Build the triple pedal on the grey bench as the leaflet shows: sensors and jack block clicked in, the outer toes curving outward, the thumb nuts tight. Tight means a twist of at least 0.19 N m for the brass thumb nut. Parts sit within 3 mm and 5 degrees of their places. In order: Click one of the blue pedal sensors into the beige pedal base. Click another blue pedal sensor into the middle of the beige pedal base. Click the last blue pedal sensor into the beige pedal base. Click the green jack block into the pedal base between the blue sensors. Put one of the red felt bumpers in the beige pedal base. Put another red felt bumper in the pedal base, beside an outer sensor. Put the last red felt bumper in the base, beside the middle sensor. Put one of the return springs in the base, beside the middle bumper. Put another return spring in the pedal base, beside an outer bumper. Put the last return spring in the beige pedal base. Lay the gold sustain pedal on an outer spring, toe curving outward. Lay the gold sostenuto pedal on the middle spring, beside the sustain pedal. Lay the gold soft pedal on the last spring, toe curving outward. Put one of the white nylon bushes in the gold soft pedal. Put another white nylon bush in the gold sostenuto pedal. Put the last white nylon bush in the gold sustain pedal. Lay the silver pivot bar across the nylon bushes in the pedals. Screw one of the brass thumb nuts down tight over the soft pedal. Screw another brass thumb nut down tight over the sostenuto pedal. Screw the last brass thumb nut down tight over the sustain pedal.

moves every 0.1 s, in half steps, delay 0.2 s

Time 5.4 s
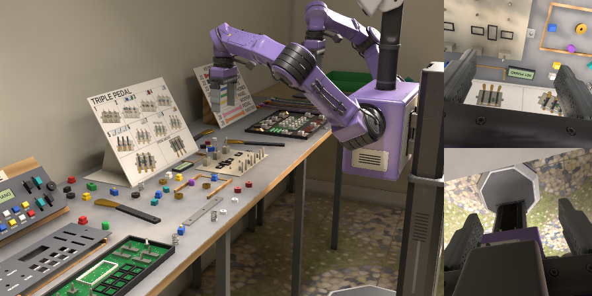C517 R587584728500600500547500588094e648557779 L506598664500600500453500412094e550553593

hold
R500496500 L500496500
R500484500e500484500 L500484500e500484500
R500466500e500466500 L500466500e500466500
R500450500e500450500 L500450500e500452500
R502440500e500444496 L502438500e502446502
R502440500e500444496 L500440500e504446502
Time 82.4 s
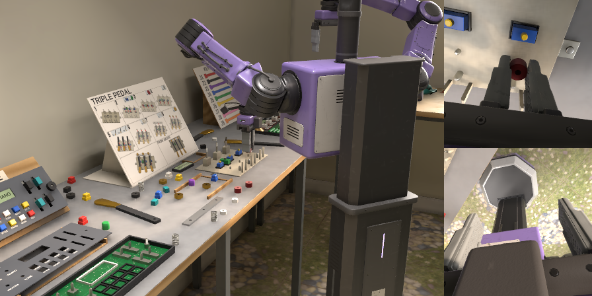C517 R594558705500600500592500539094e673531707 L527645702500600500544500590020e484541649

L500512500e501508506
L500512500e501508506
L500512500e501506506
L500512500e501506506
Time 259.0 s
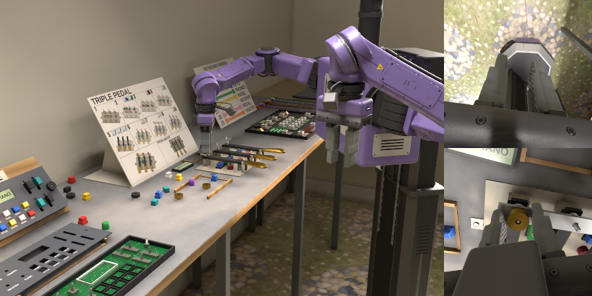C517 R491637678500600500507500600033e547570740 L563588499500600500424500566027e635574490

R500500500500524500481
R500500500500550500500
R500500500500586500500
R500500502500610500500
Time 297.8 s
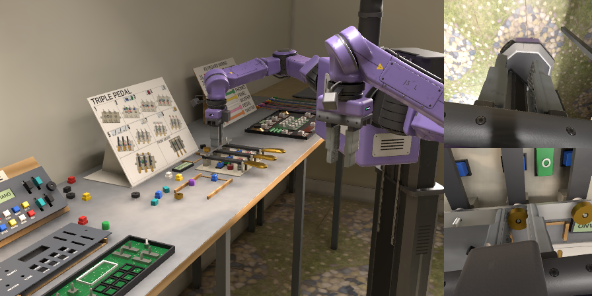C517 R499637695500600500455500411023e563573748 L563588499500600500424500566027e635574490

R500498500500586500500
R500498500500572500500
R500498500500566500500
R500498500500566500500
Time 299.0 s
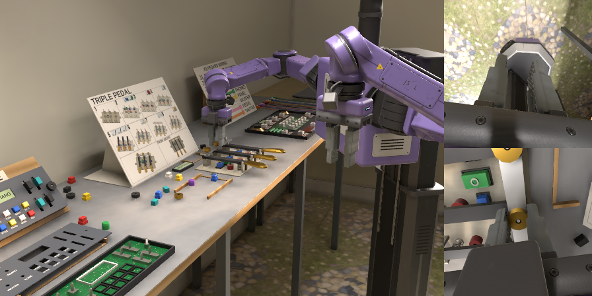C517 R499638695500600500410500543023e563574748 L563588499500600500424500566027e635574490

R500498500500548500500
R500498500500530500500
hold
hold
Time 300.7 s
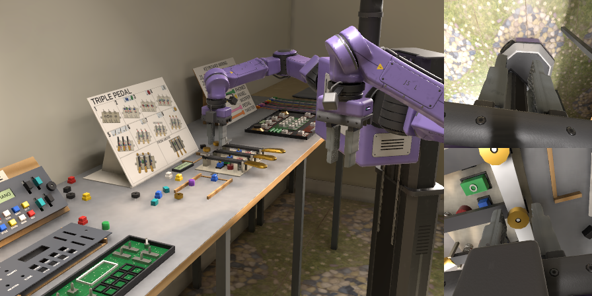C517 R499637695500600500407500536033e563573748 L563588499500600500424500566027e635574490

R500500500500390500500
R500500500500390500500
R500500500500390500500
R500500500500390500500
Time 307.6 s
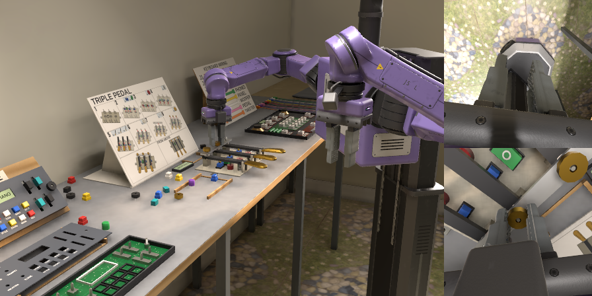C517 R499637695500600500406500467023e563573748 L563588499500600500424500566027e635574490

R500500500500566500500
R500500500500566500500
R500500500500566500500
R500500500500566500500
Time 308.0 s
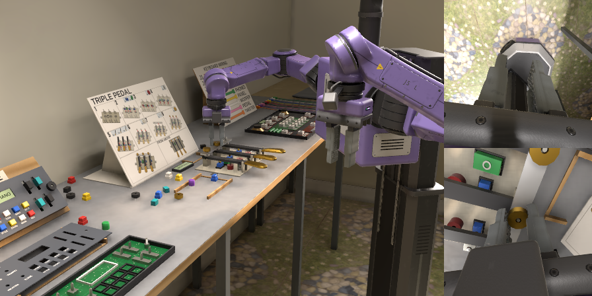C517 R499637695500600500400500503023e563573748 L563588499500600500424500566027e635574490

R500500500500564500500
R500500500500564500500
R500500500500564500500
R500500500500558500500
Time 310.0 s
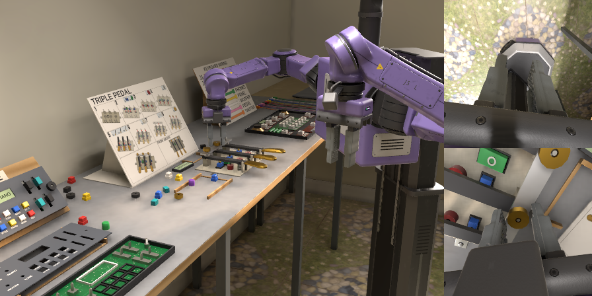C517 R499637695500600500403500477033e563573748 L563588499500600500424500566027e635574490

R500500500500394500500
R500500500500412500500
R500500500500438500500
R500500500500466500500
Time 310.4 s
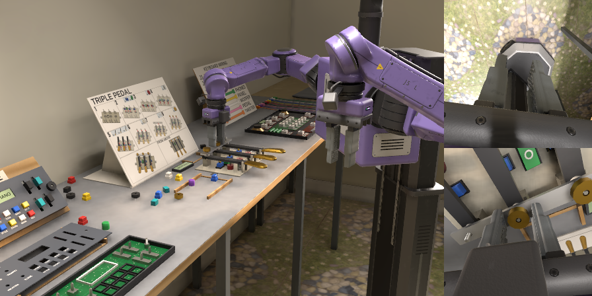C517 R499637695500600500446500416033e563572748 L563588499500600500424500566027e635574490

hold
hold
hold
R500498500500524502481
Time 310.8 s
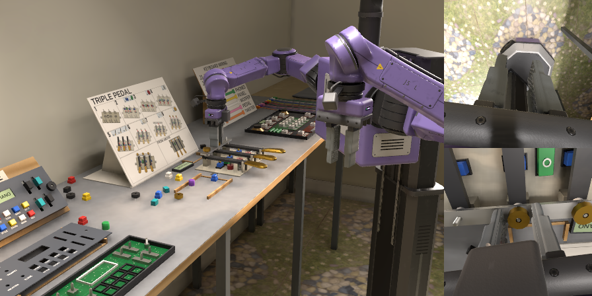C517 R499637695500600500466501406033e563572748 L563588499500600500424500566027e635574490

R500498500500548502500
R500500500500568500500
R500500500500574500500
R500500500500576500500
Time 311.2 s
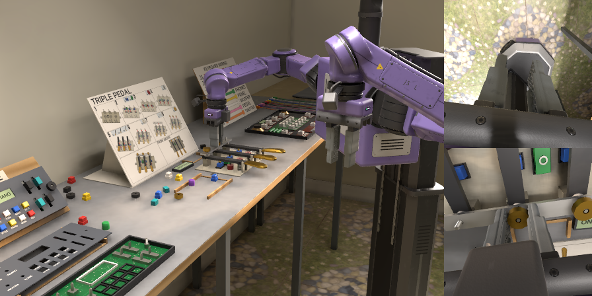C517 R499637695500600500449500414025e563573748 L563588499500600500424500566027e635574490

R500500500500576500500
R500500500500572500500
R500500500500568500500
R500500500500566500500
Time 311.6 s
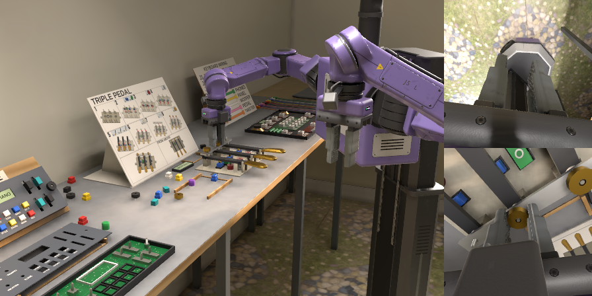C517 R499637695500600500418500442025e563573748 L563588499500600500424500566027e635574490

R500500500500566500500
R500500500500566500500
R500498500500566500500
R500498500500566500500
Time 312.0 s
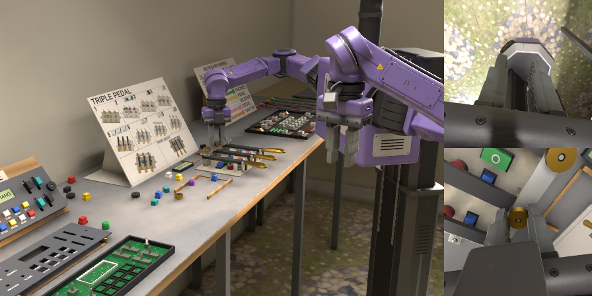C517 R499637695500600500402500482025e563573748 L563588499500600500424500566027e635574490

R500498500500566500500
R500498500500566500500
R500498500500566500500
R500498500500566500500
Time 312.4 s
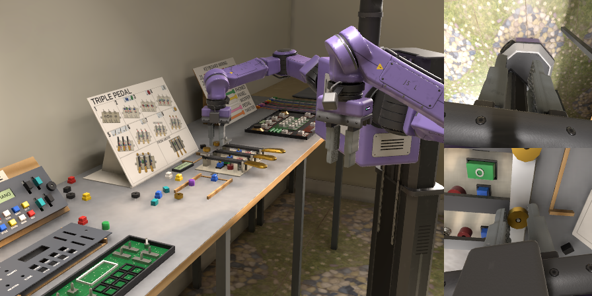C517 R499637695500600500403500523025e563573748 L563588499500600500424500566027e635574490

R500498500500564500500
R500498500500550500500
R500500500500532500500
R500500500500518500500
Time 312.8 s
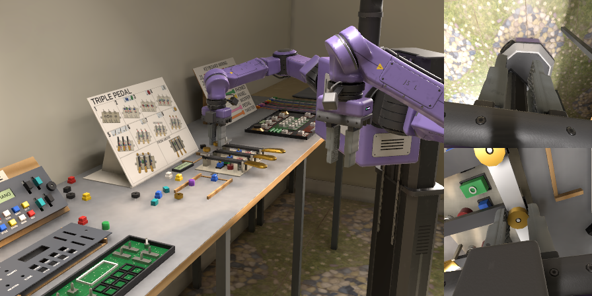C517 R499637695500600500423500564025e563573748 L563588499500600500424500566027e635574490

R500500500500514500500
R500500500500514500500
R500500500500514500500
R500500500500510500500
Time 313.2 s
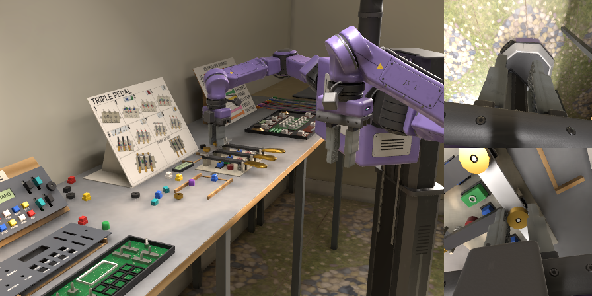C517 R499637695500600500431500573024e563573748 L563588499500600500424500566027e635574490

hold
hold
hold
R500500500500476500510
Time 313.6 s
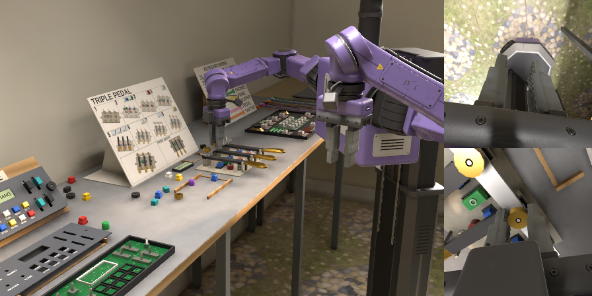C517 R499637695500600500436500577024e563573748 L563588499500600500424500566027e635574490

R500500500500450500509
R500500500500420500500
R500500500500404500500
R500500500500394500500
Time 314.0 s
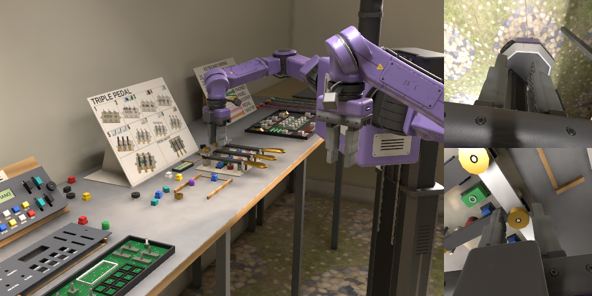C517 R499637695500600500427500568034e563573748 L563588499500600500424500566027e635574490

R500500500500392500500
R500498502500390500500
R500498502500390500500
R500500500500390500500
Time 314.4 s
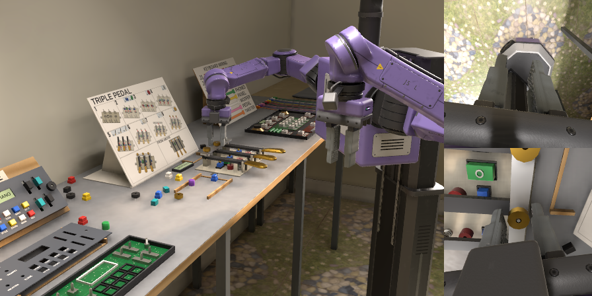C517 R499637695500600500400500503033e563573748 L563588499500600500424500566027e635574490

R500502500500390500500
R500500500500390500500
R500500500500394500500
R500498500500414500500
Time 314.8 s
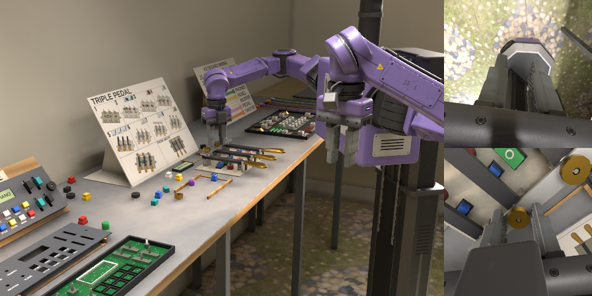C517 R499637695500600500422500438033e563573748 L563588499500600500424500566027e635574490

R500500500500438500500
R500500500500466500500
hold
hold
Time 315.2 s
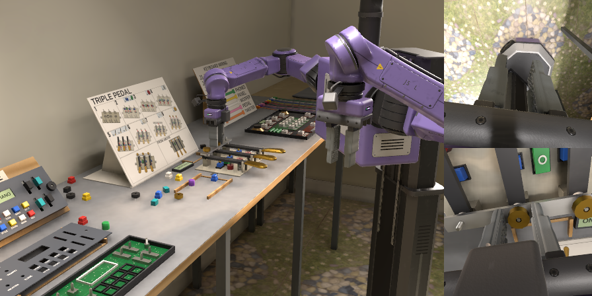C517 R499637695500600500462500407033e563572748 L563588499500600500424500566027e635574490

hold
R500500500500524500481
R500500500500548500500
R500500500500566500500
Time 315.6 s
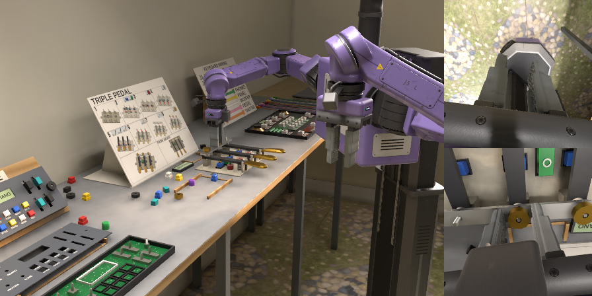C517 R499637695500600500465500406033e563572748 L563588499500600500424500566027e635574490

R500500500500574500500
R500500500500578500500
R500500500500576500500
R500500500500558500500
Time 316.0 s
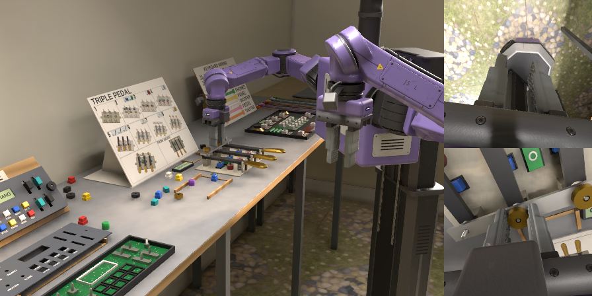C517 R499637695500600500435500424025e563572748 L563588499500600500424500566027e635574490

R500500500500538500500
R500500500500526500500
R500500500500524500500
R500500500500498500500
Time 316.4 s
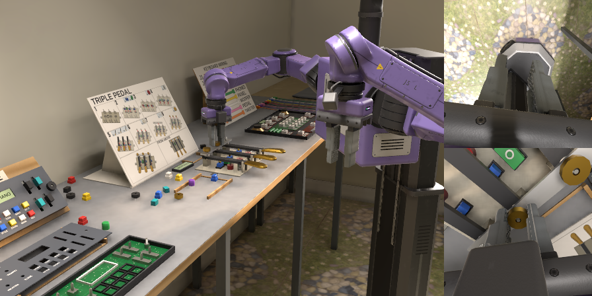C517 R499637695500600500411500455023e563573748 L563588499500600500424500566027e635574490

hold
hold
hold
hold
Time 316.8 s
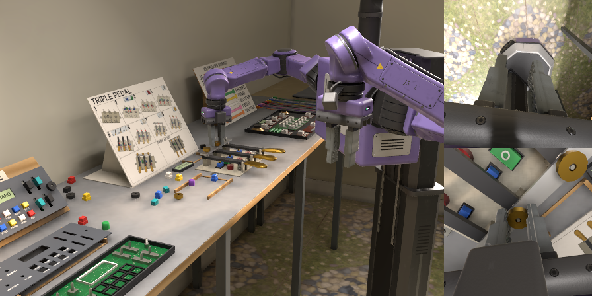C517 R499637695500600500410500457023e563573748 L563588499500600500424500566027e635574490

R500500500500508500500
R500500500500518500500
R500500500500520500500
hold
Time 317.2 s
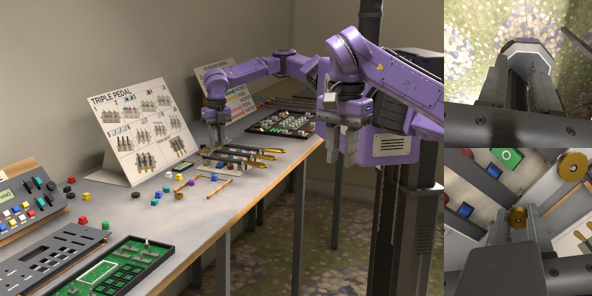C517 R499637695500600500409500458023e563573748 L563588499500600500424500566027e635574490

hold
hold
R500500500500502500512
hold
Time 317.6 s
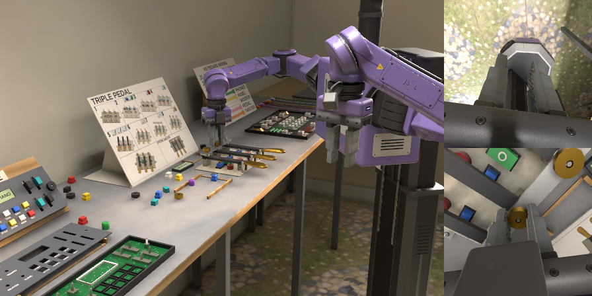C517 R499637695500600500407500464023e563573748 L563588499500600500424500566027e635574490

hold
hold
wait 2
R498482498500498500500
R497468490500494500505
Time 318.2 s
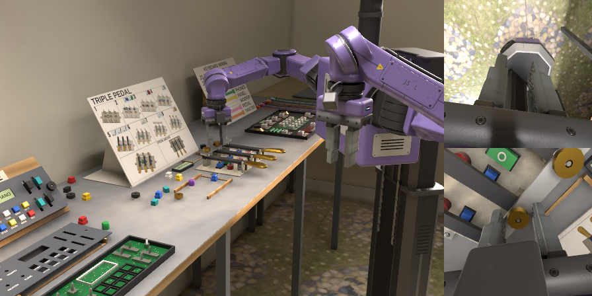C517 R499637695500600500406500465035e563573748 L563588499500600500424500566027e635574490

R488462464500484500500
R480472431500472500500
R467482393500452500500
R458492366500434500500
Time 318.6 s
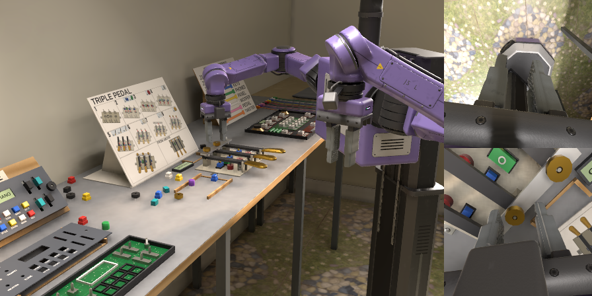C517 R497632689500600500410500457040e558566746 L563588500500600500424500566027e635574490

R454498349500416500500
R452500345498406500500
R454502343496398500500
R454500343496396502500
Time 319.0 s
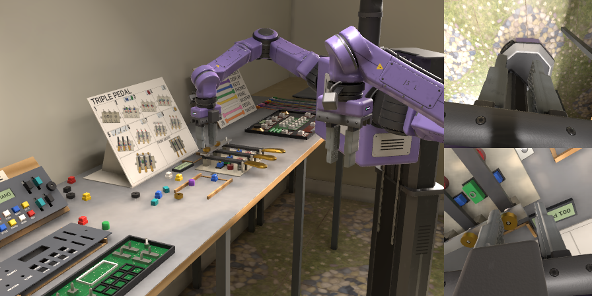C517 R490631667501600502434502425040e543554733 L563588499500600500424500566027e635574490

R454500343496396502500
R454500343496398502500
R454502345498404500500
R456506350498412502500
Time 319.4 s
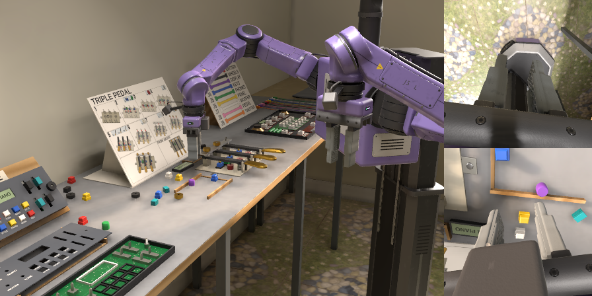C517 R482631639501600501493501400040e526550709 L563588499500600500424500566027e635574490

R461514370498430502500
R468524395496448502500
R478532433498466502500
R488536464498478502500
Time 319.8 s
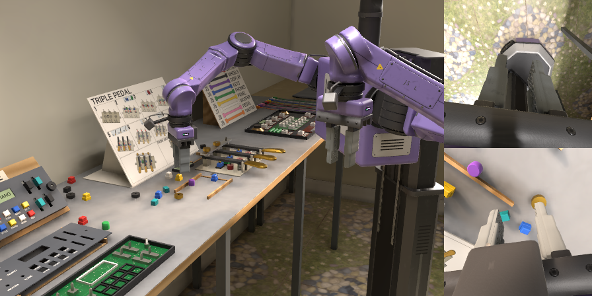C517 R473633611501600501546500411040e518555679 L563588499500600500424500566027e635574490

R493528487
hold
hold
hold
